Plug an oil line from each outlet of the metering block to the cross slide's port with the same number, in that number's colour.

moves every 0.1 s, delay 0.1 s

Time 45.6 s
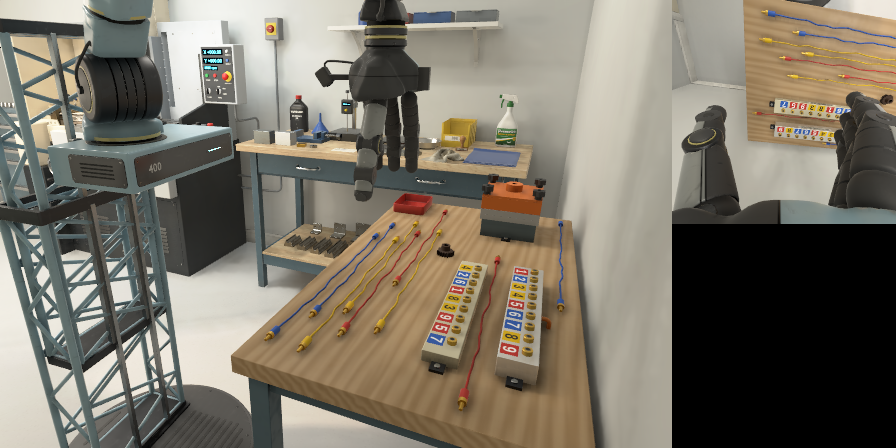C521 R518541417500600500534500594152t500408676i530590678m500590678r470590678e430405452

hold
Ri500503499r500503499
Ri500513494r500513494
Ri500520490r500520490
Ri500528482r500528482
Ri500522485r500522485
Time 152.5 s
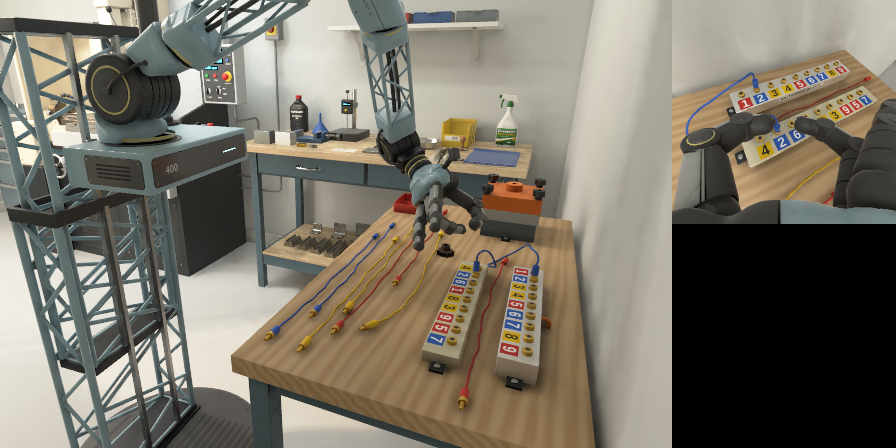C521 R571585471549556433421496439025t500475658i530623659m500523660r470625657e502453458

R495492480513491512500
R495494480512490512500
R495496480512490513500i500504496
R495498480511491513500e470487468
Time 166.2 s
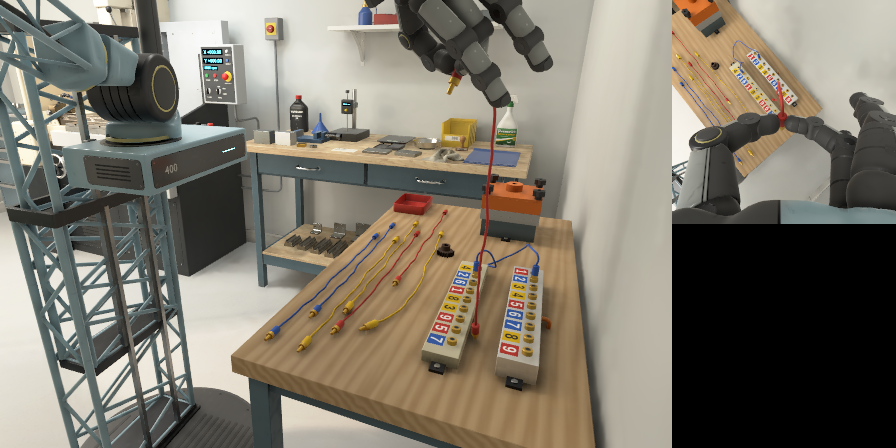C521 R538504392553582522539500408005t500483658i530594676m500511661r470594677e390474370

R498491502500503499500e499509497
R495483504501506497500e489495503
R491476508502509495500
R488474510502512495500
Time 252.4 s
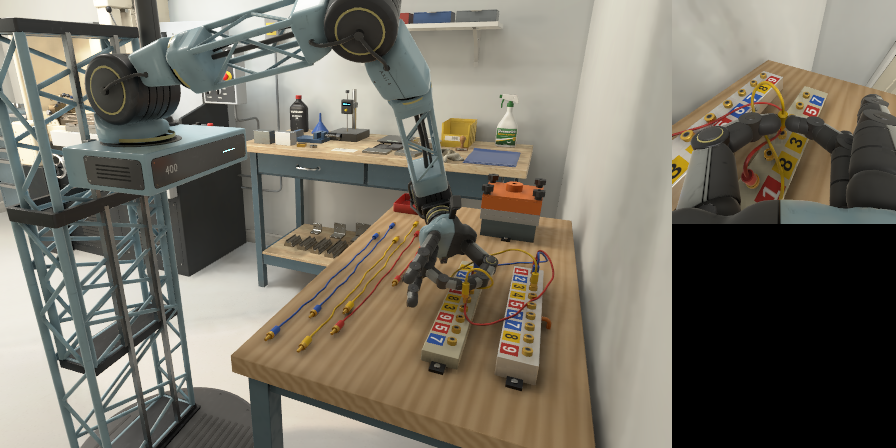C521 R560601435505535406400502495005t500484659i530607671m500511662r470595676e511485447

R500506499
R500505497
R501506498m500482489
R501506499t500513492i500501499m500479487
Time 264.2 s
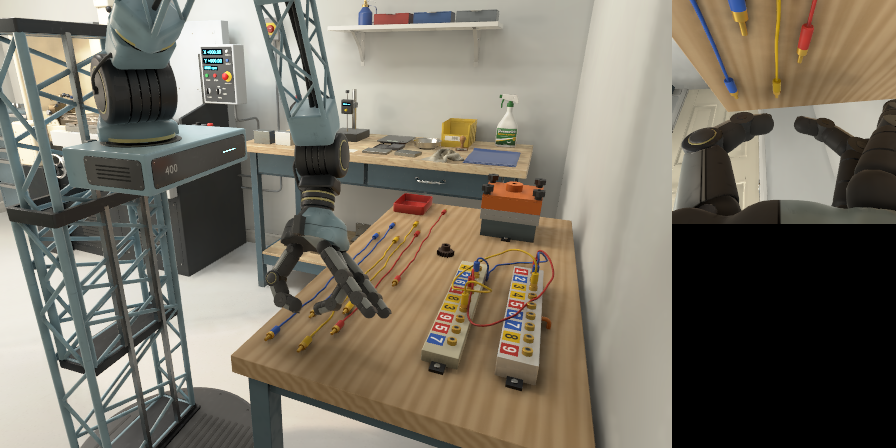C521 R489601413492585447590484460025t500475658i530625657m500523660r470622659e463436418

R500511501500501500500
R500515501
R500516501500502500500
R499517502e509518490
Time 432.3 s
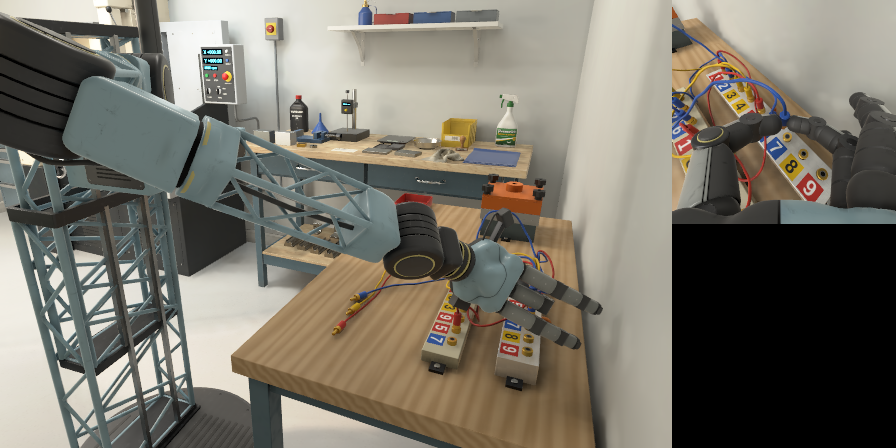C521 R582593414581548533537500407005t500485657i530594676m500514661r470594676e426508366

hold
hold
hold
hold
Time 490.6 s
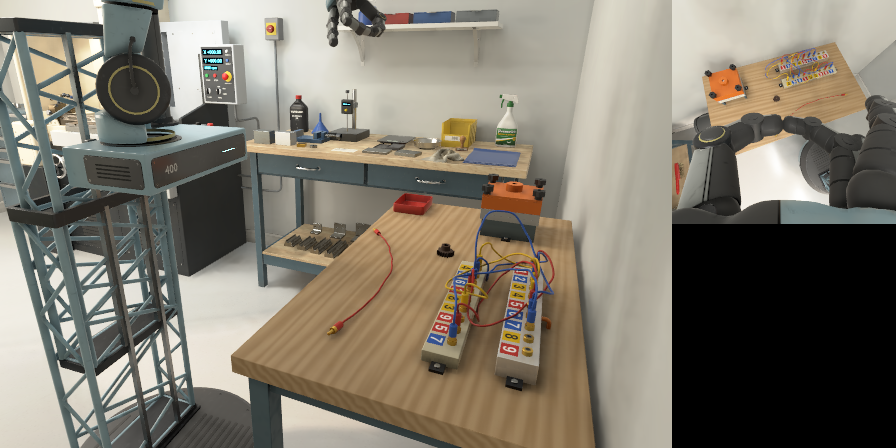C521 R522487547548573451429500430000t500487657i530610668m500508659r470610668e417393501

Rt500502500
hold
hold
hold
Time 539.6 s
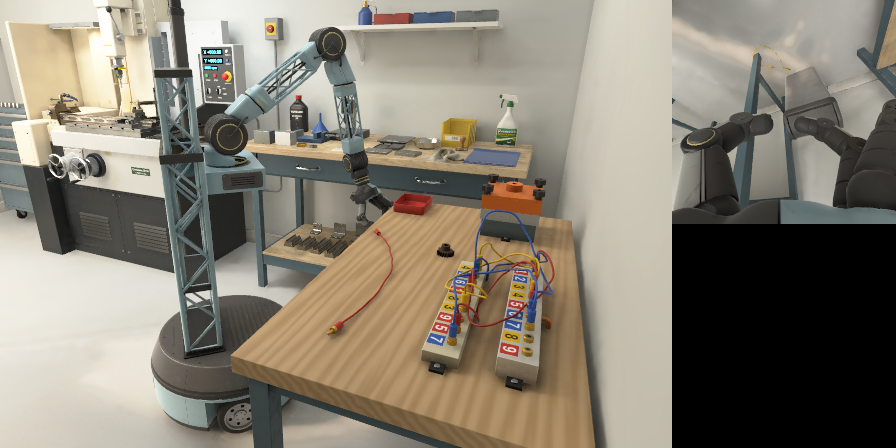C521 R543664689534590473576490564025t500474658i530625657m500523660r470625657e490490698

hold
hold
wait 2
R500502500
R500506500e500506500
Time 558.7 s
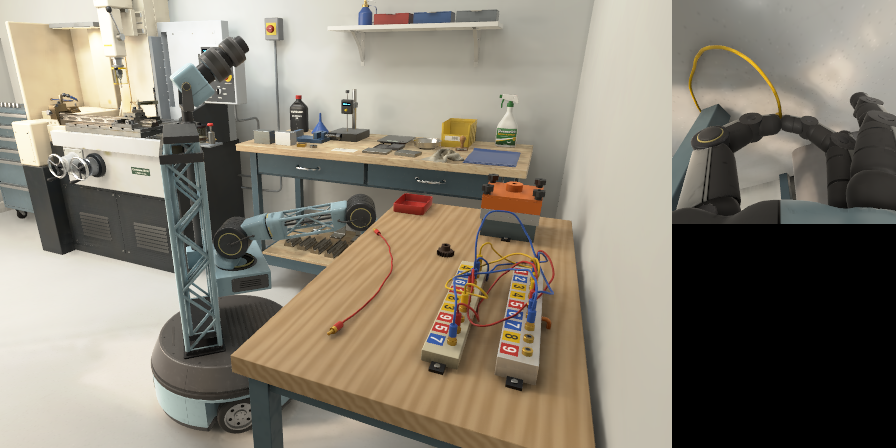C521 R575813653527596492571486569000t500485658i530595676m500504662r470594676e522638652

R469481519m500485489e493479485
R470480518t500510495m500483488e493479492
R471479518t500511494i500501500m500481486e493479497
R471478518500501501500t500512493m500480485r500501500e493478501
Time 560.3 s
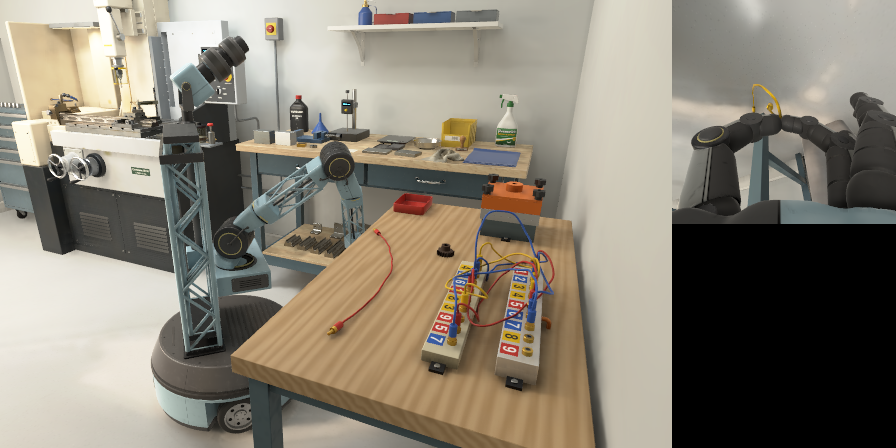C521 R536762681523597488582488557000t500486658i530595677m500504662r470595677e497586657

R495461507500505501500
R496460506500505501500
R498460505500505501500e475476486
R499460503500506502500
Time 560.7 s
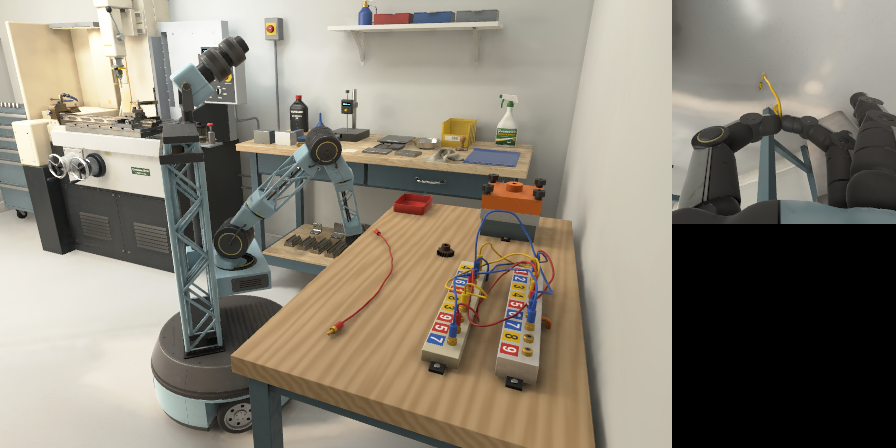C521 R534744684521597487586489550000t500486658i530595677m500504662r470595677e485573655

R499460503500506502500
R499460503500505501500e471477498
R500460503500505501500e470477503
R501460502500506501500e469479504
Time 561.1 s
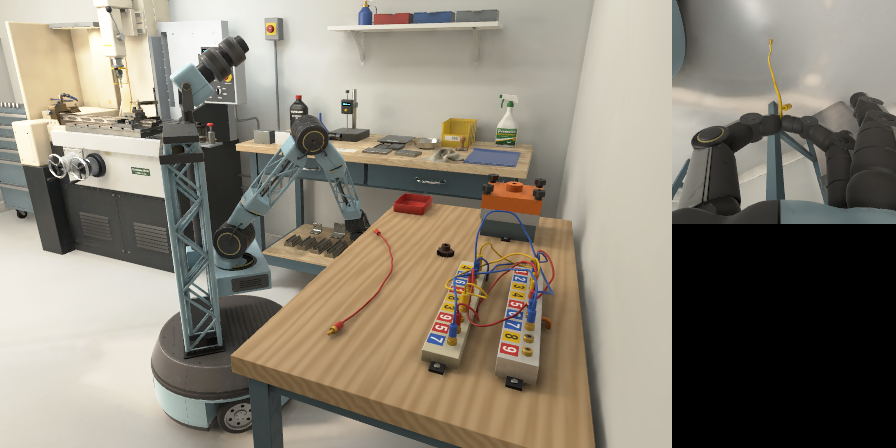C521 R534729685518597485589490544000t500486658i530595677m500504662r470595677e476566653

R501460501500506502500e470481503
R500460501500505502500e469482505
R501460501500505501500e471483503
R501460501500506501500e472485503
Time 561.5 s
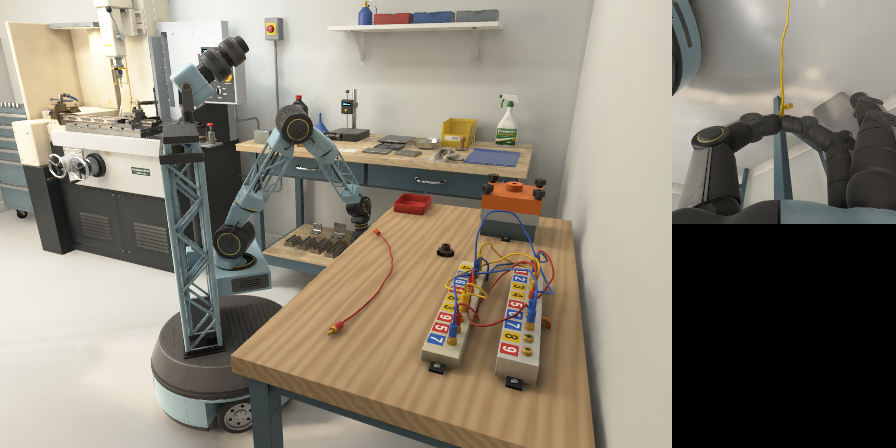C521 R534711685515598484593491536000t500486658i530595677m500504662r470595677e462557655

R501460500500506501500e472486506
R501460501500505501500e473488504
R501460500500505501500
R501460500500505501500
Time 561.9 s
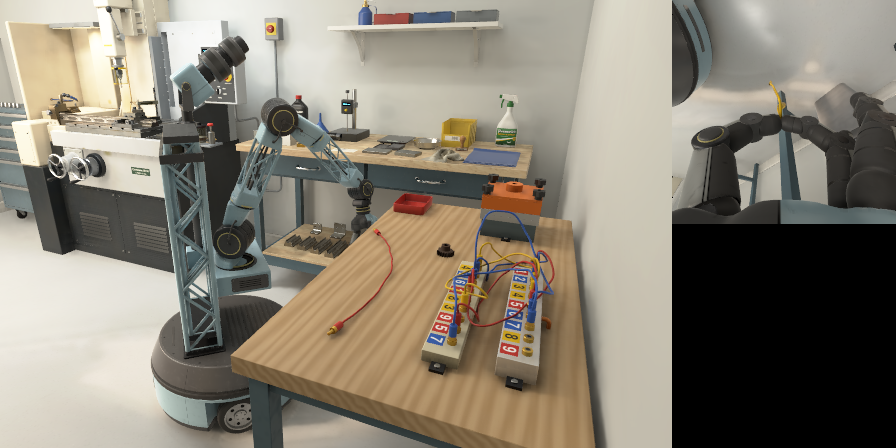C521 R534691686513598484596492528000t500486658i530595677m500504662r470595677e446549656

R501460500500505501500
R501460500500505501500e478492506
R501460500500504501500e479493507
R501459500500504501500
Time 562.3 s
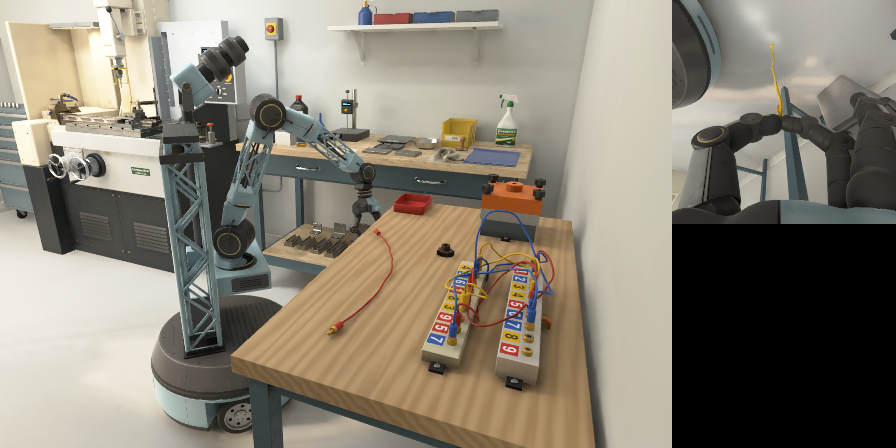C521 R534676686511598483597493521000t500486658i530595677m500504662r470595677e438546657

R501460499500505501500
R501460500501504501500
R501460500500504501500
R501460500500504501500
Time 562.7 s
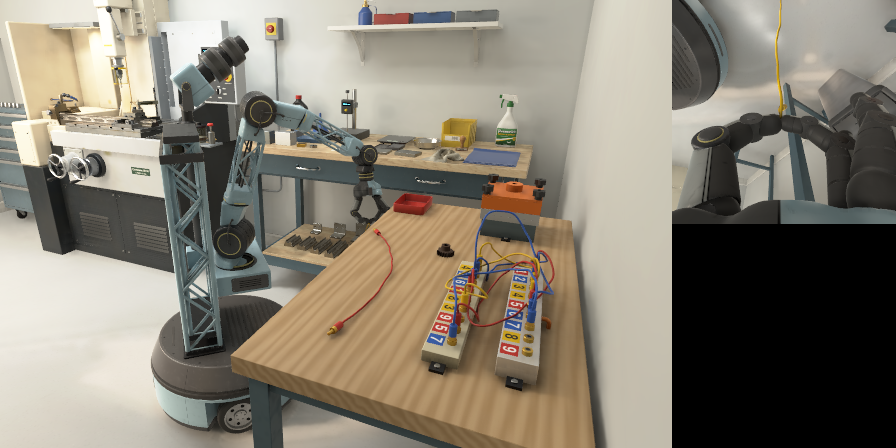C521 R534656685509598483599494515000t500486658i530595677m500504662r470595677e429544658

R501461500500503501500
R501463499500502501500
R501468500500502501500
R500474500
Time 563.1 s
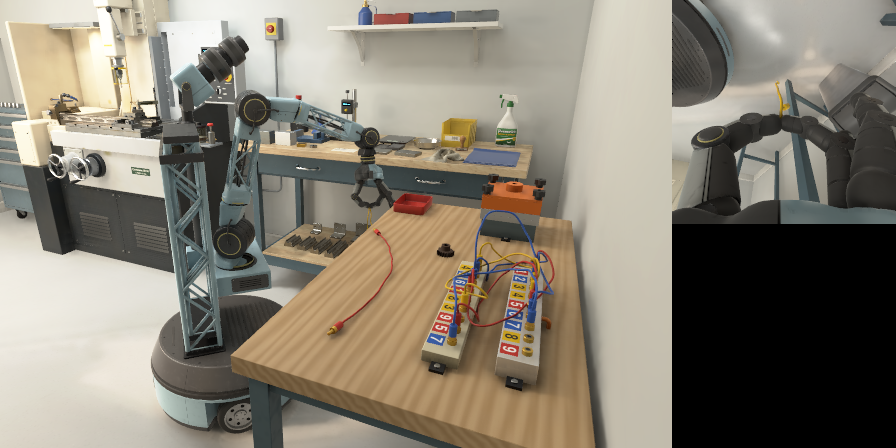C521 R534640686507598484599495511000t500486658i530595677m500504662r470595677e424543659

R500480500500501500500
R500487500500501500500
R500495500
Rt500510494i500499500m500482487
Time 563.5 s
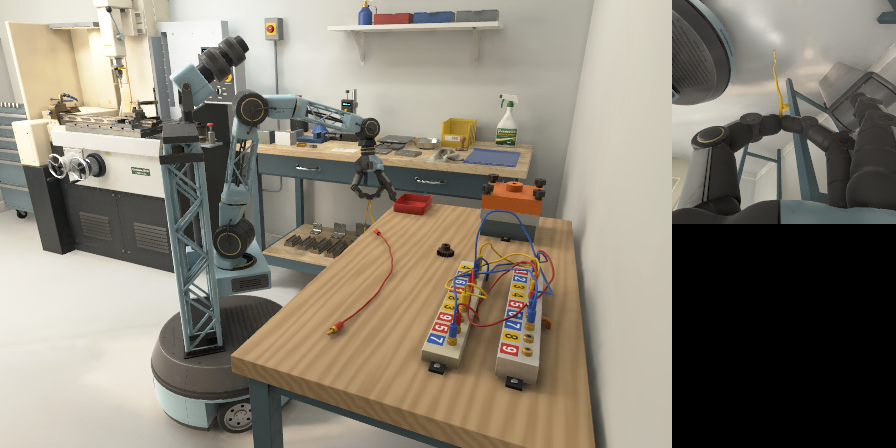C521 R534634686507598484599495510000t500486658i530595677m500504662r470595677e423542659

Rt500507496m500487491r500499500
Rt500505497m500489493
hold
hold
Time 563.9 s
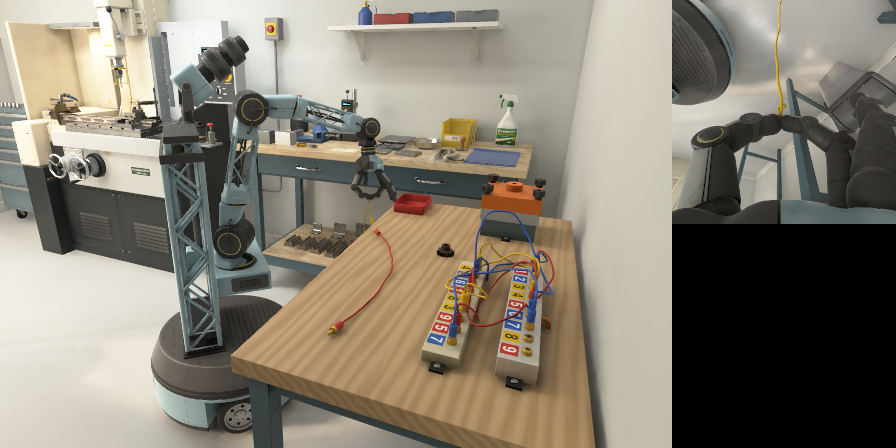C521 R534634686507598483599495510000t500485658i530594677m500505662r470594677e423542659

Rt500506497
Ri500501500
hold
hold
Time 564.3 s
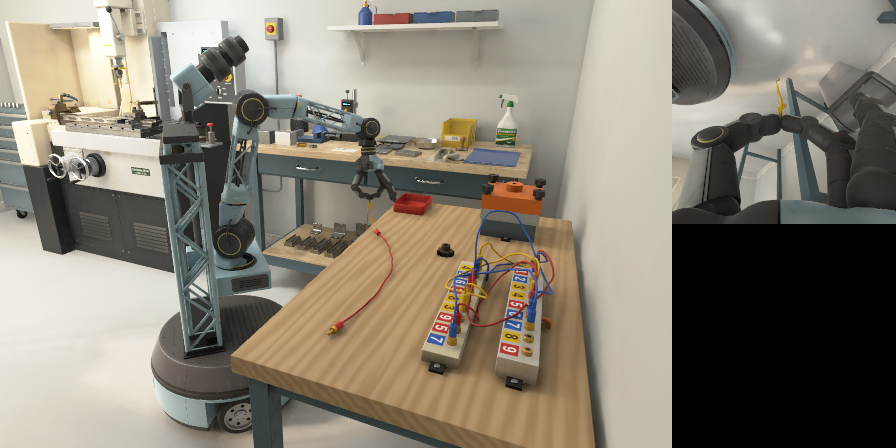C521 R534634686507598483599495510000t500485658i530595676m500505662r470594677e423542659

hold
hold
hold
hold
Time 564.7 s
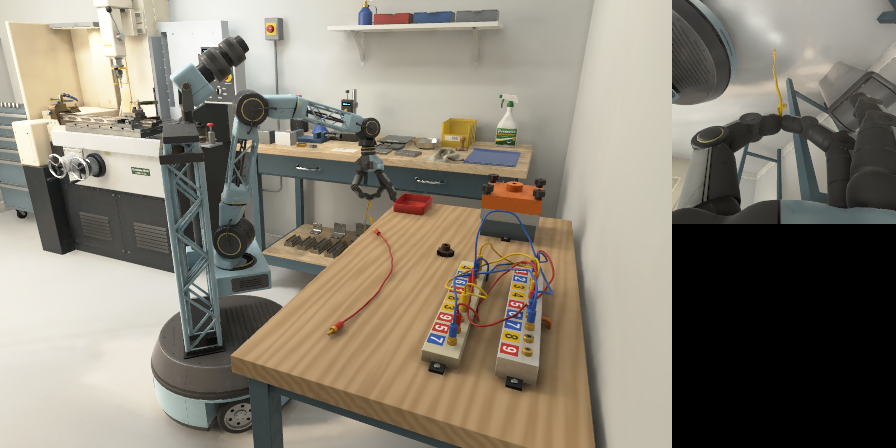C521 R534634686507598483599495510000t500485658i530595677m500505662r470594677e423542659

hold
hold
hold
hold
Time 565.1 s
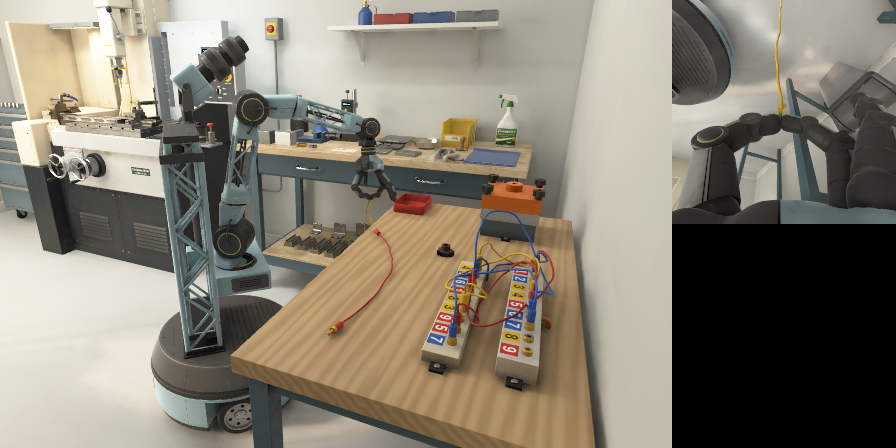C521 R534634686507598483599495510000t500485658i530595677m500505662r470594677e423542659

hold
hold
hold
hold
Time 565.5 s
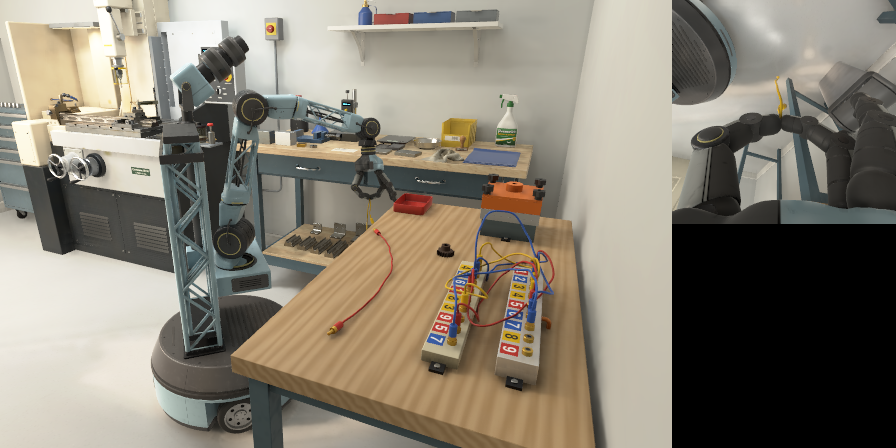C521 R534634686507598483599495510000t500485658i530595677m500505662r470594677e423542659

hold
hold
hold
hold
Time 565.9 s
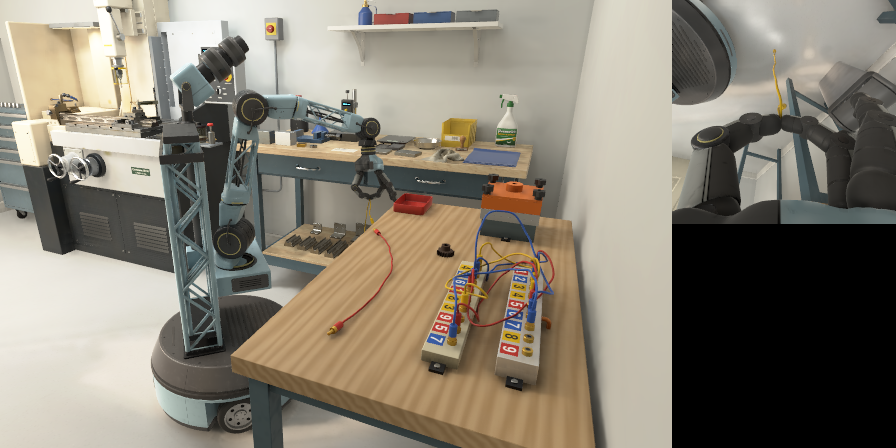C521 R534634686507598483599495510000t500485658i530595677m500505662r470594677e423542659

hold
hold
hold
hold
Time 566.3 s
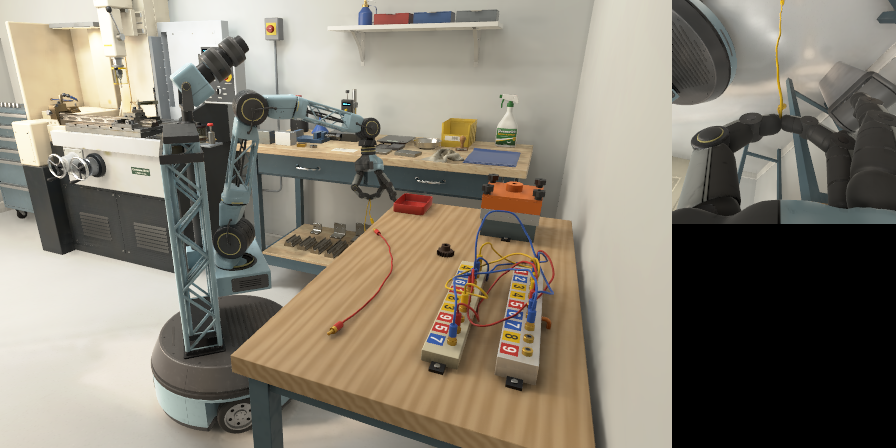C521 R534634686507598483599495510000t500485658i530595677m500505662r470594677e423542659

hold
hold
hold
hold
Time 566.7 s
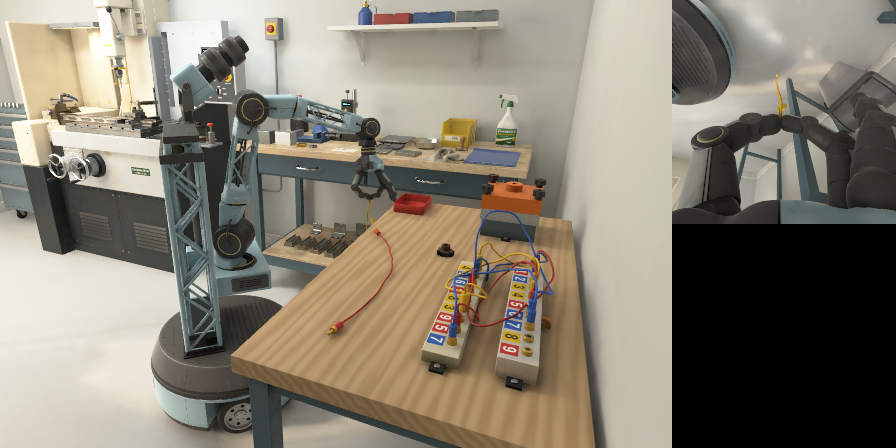C521 R534634686507598483599495510000t500485658i530595677m500505662r470594677e423542659

hold
R500499500
R500498500
R500496500e500497499
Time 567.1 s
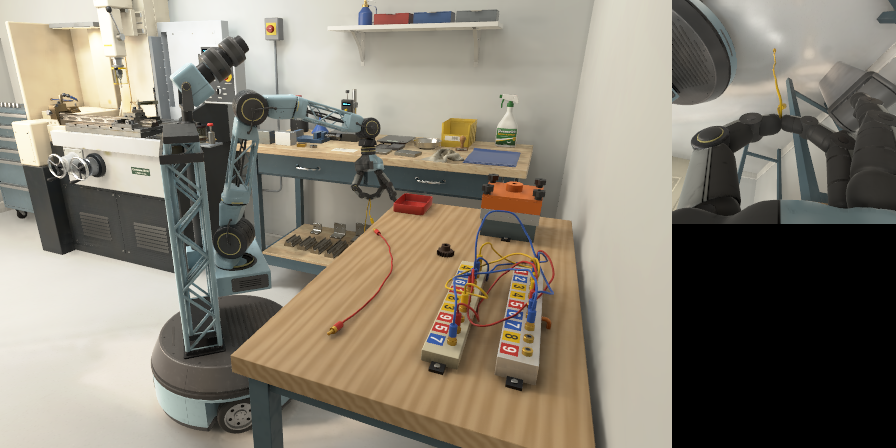C521 R534634686507598483599495510000t500485658i530595677m500505662r470594677e423542659

R500493500e501493499
R500490500e501489500
R500487500e500486500
R500484500e500483500
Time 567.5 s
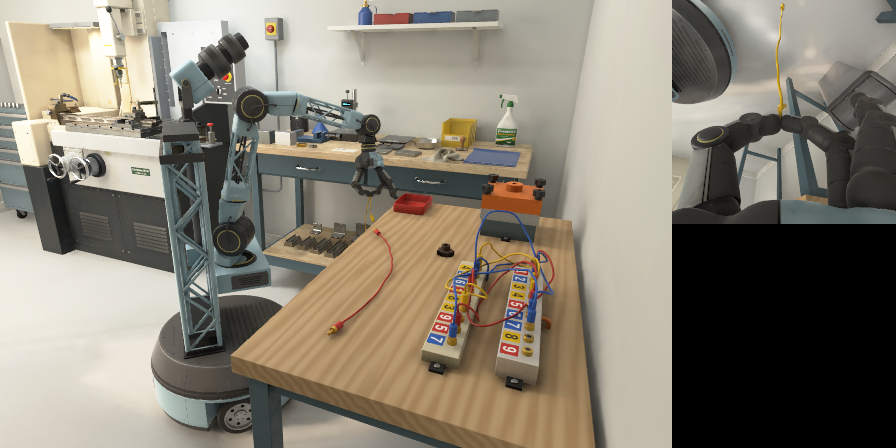C521 R534629686507598483599495510000t500485658i530595677m500505662r470594677e423538658

R500480500e500480500
R500477500e500479500
R500475500e499479500
R500476500e499479500
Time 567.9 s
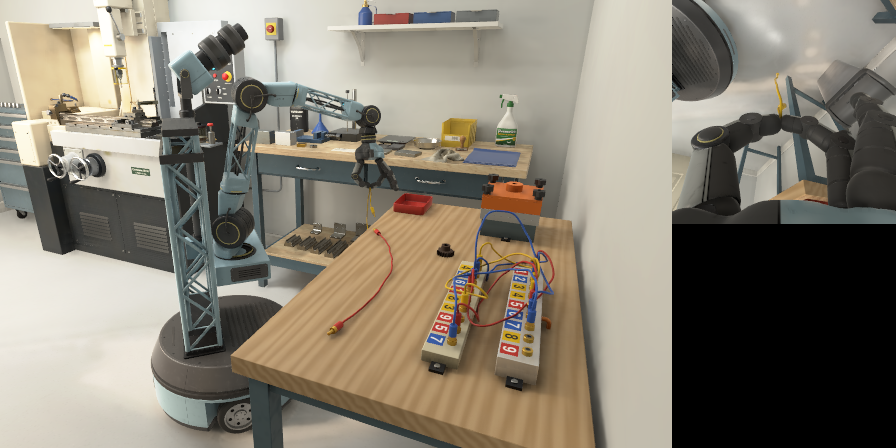C521 R534620686507598483599495510000t500485658i530595677m500505662r470594677e423529658

R499477500e500479500
R499478500e500479500
R500479500e500479500
R500479499e500479500
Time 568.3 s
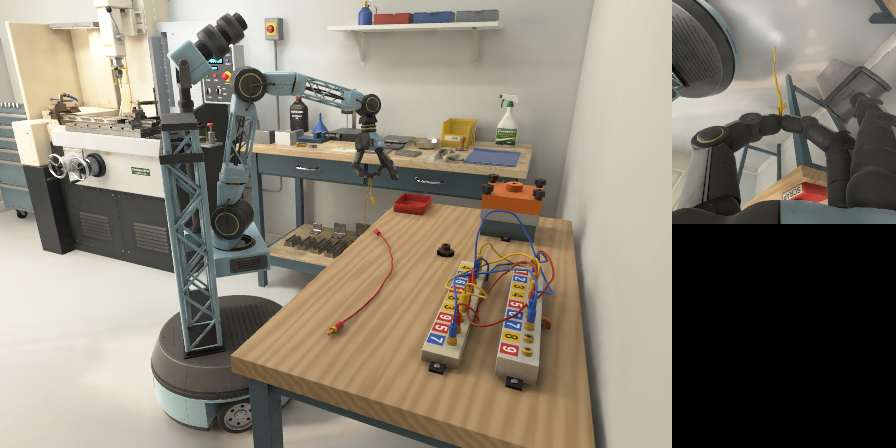C521 R534611686507598483599495510000t500485658i530595677m500505662r470594677e423522658

R500479499e500479500
R500479500e500479500
R500480500e501479500
R500479500e500479500
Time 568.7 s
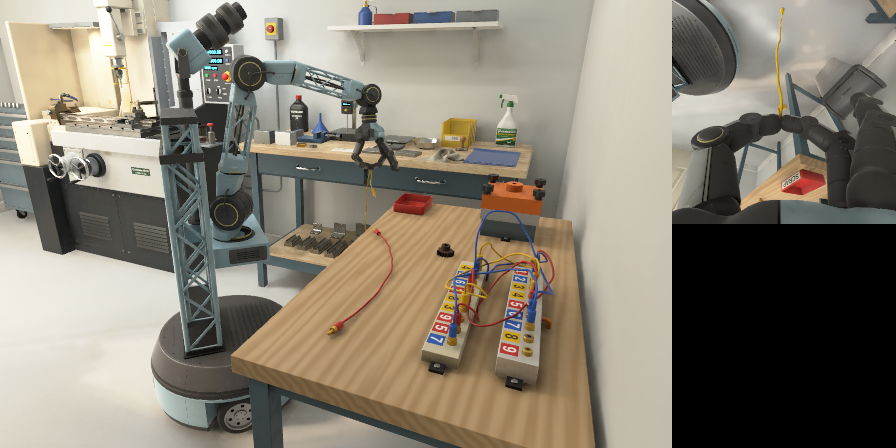C521 R534602686507598483599495510000t500485658i530595677m500505662r470594677e423513658

R500480500e500479500
R500479500e500479500
R500479500e500479500
R500478500e500479500
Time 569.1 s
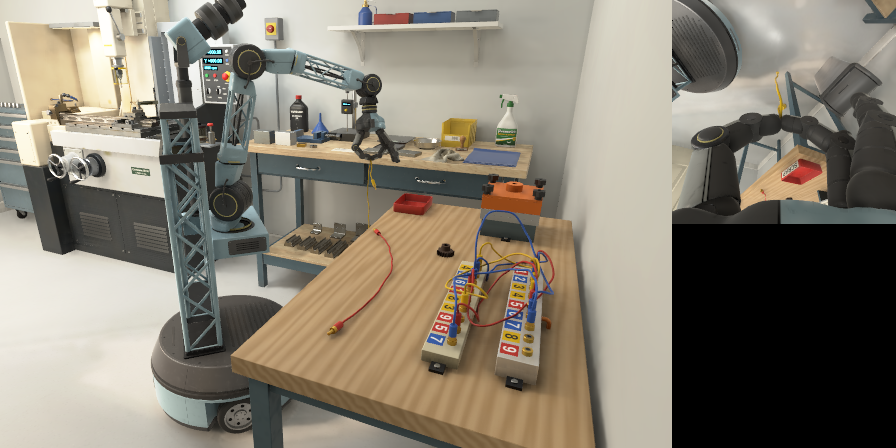C521 R534593685507598483599495510000t500485658i530595677m500505662r470594677e423504658

R500479500e500479500
R500479500e500479500
R500480500e500479500
R500479500e500479500
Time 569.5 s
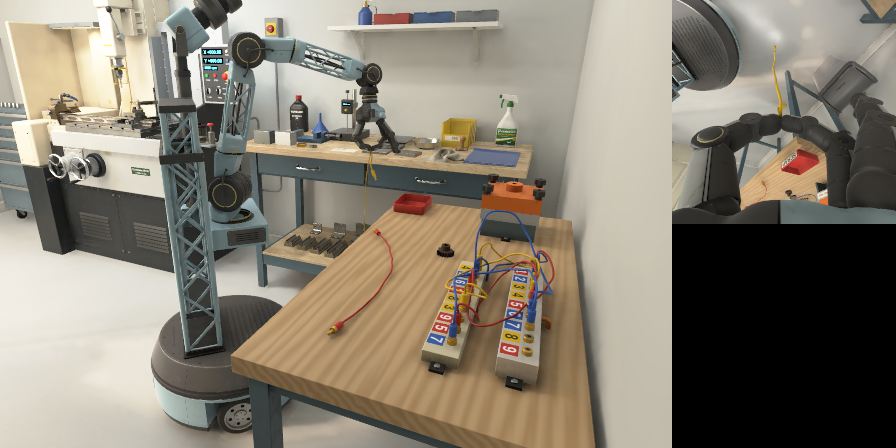C521 R534584686507598483599495510000t500485658i530595677m500505662r470594677e423495658

R500479500e500479500
R500479500e500479500
R500479500e500479500
R500479500e500479500
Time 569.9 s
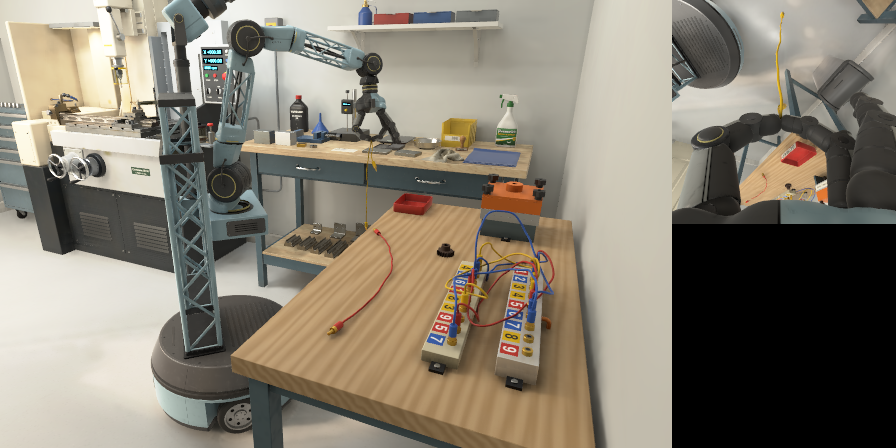C521 R534574686507598483599495510000t500485658i530595677m500505662r470594677e423486658

R500478500e500479500
R500479500e500479500
R500479500e500479500
R500479500e500479500
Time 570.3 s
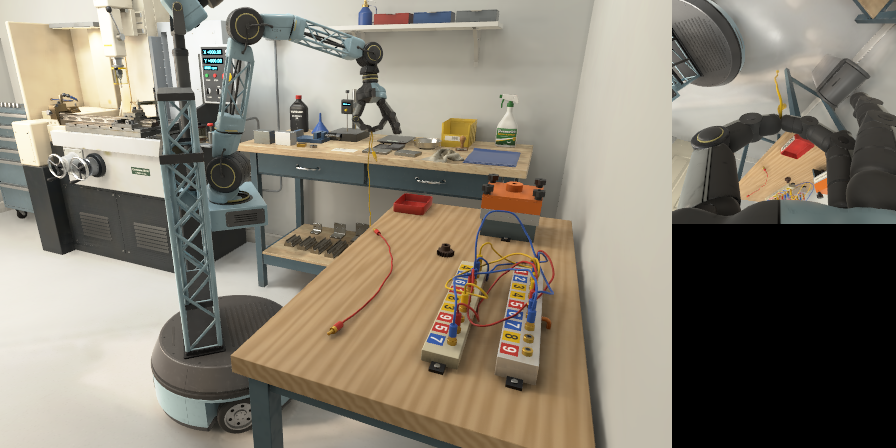C521 R534565686507598483599495510000t500485658i530595677m500505662r470594677e423477658

R499479500e500479500
R499479500e500479500
R500478500e500479500
R501479500e501479500
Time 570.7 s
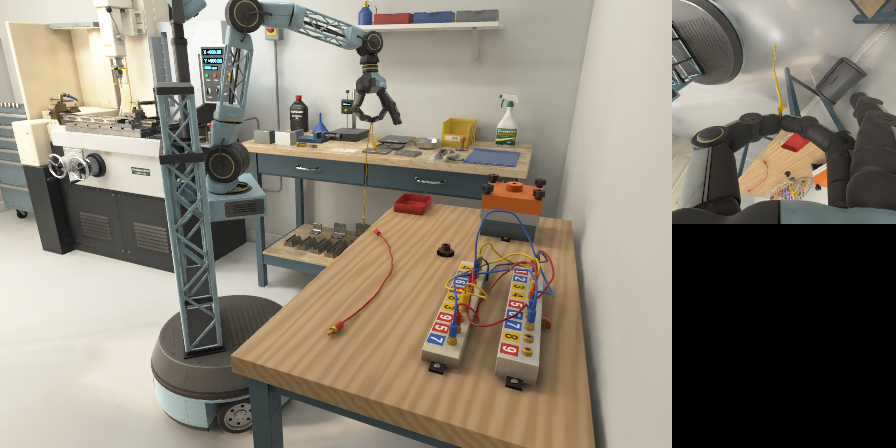C521 R534555686507598483599495510000t500485658i530595677m500505662r470594677e423465658

R500480500e501479500
R500479500e500479500
R500478499e500479500
R500478499e500479500
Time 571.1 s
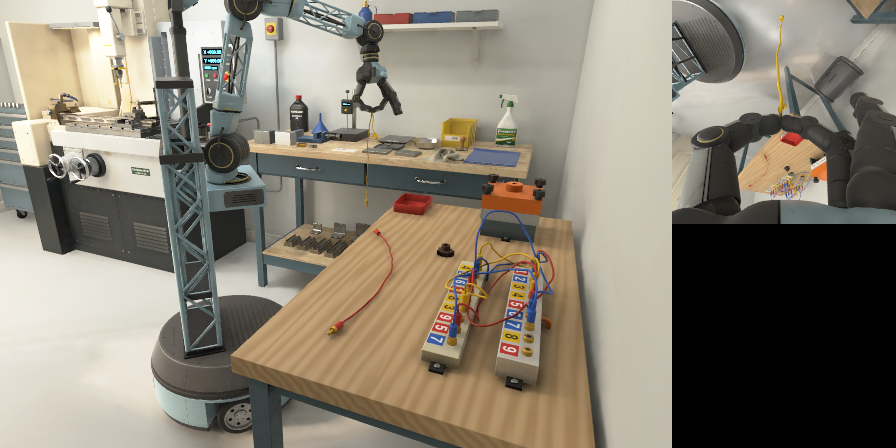C521 R534547686507598483599495510000t500485658i530595677m500505662r470594677e423458658

R500480500e500479500
R500481500e500479500
R500483500e501479500
R500485500e501481500
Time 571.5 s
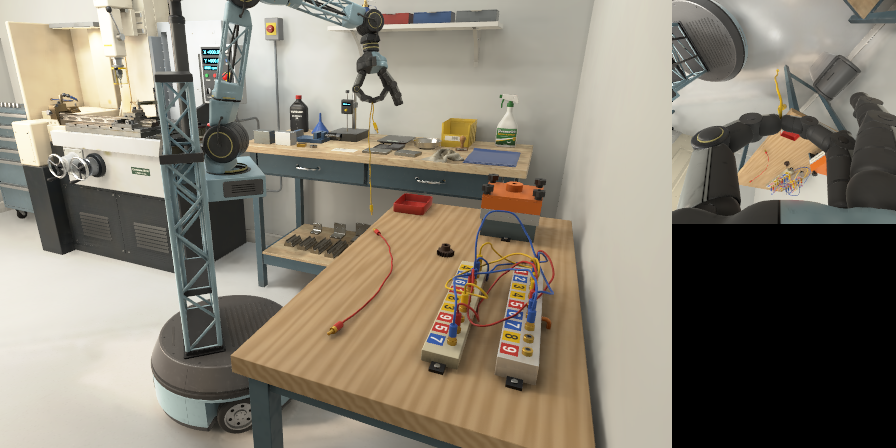C521 R534537685507598483599495510000t500485658i530595677m500505662r470594677e423447658

R500489500e501486500
R500492500e500492500
R500495500e500496500
hold
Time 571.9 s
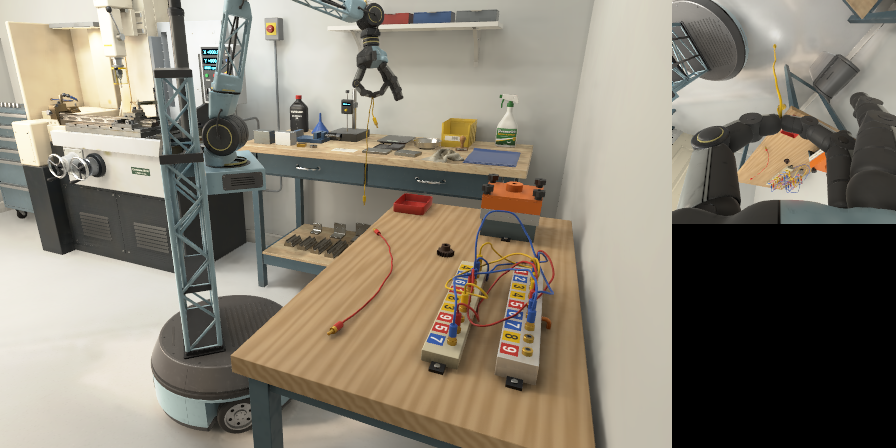C521 R534534685507598483599495510000t500485658i530595677m500505662r470594677e423443658

hold
hold
hold
hold
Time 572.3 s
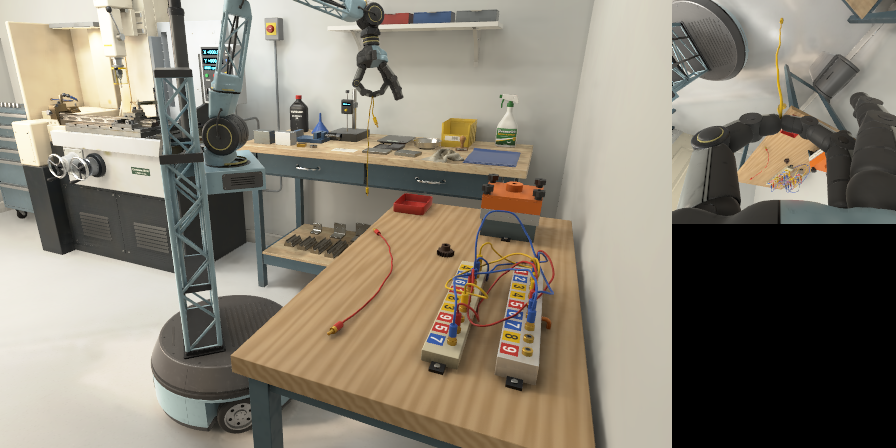C521 R534534685507598483599495510000t500485658i530595677m500505662r470594677e423442658

R500497500
R500492500e500493500
R500486500e500486500
R500482500e500481500
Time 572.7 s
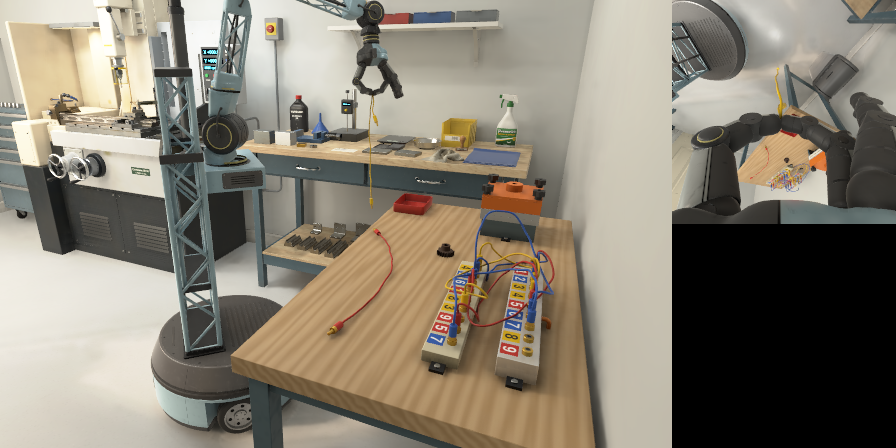C521 R534532686507598483599495510000t500485658i530595677m500505662r470594677e423442658

R500479500e500480500
R500474500e499479500
R499475500e499479500
R499478500e500479500
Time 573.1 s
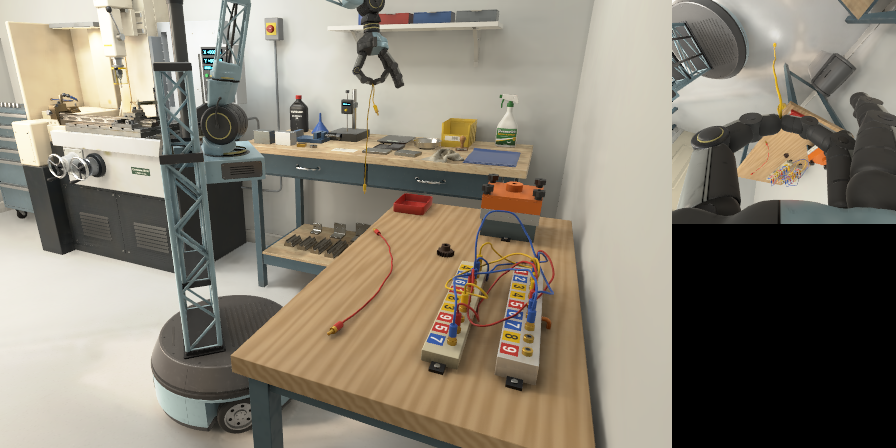C521 R534520686507598484599495510000t500485658i530595677m500505662r470594677e423431658

R500480500e500479500
R500479499e500479500
R500479499e500479500
R500478500e500479500
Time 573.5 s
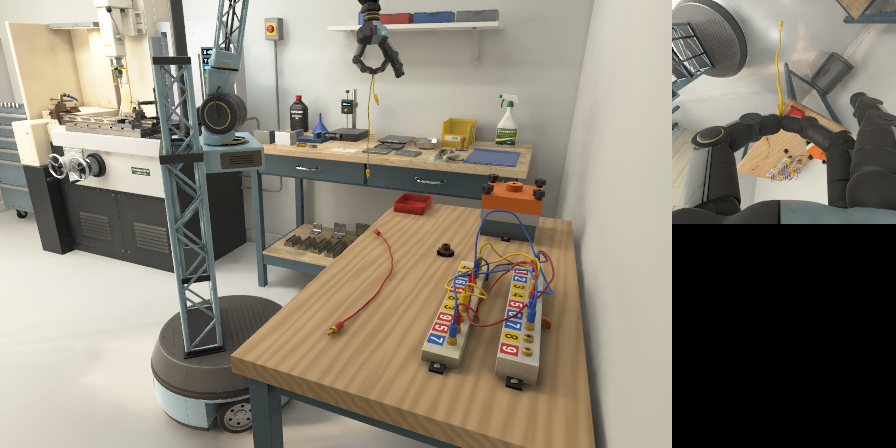C521 R534512685507598483599495510000t500485658i530595677m500505662r470594677e423424658

R500479500e500479500
R500479500e500479500
R500479500e500479500
R500480500e500479500
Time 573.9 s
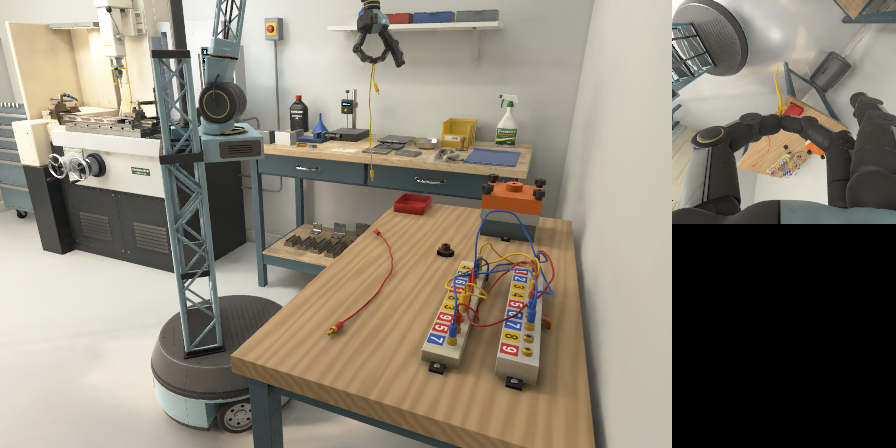C521 R534503685507598483599495510000t500485658i530595677m500505662r470594677e423415658

R500480500e500479500
R500478500e500479500
R500478500e500479500
R500478500e500479500
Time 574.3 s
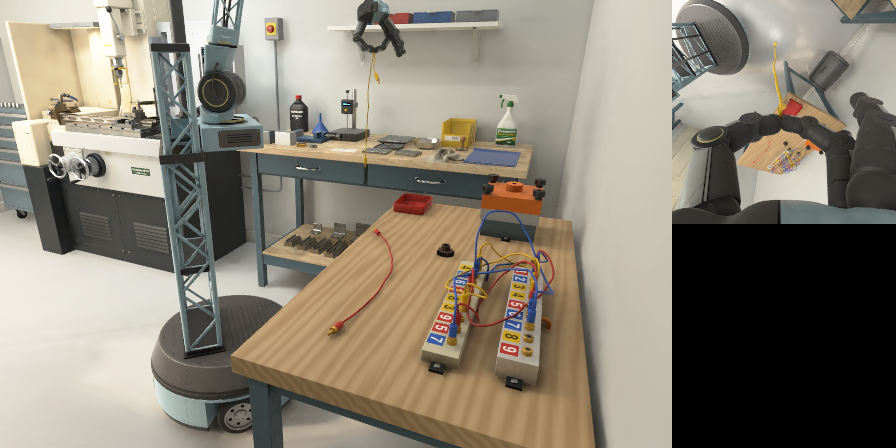C521 R534493686507598483599495510000t500485658i530595677m500505662r470594677e423403658

R500479500e500479500
R500480500e500479500
R499480500e500479500
R500481500e500479500
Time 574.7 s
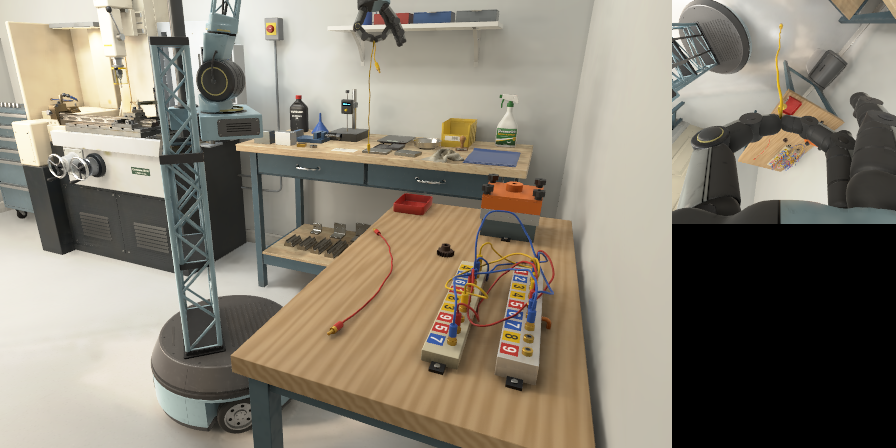C521 R534484686507598483599495510000t500485658i530595677m500505662r470594677e423394658

R500484500e501479500
R500489500e501484500
R500494500e501492500
hold
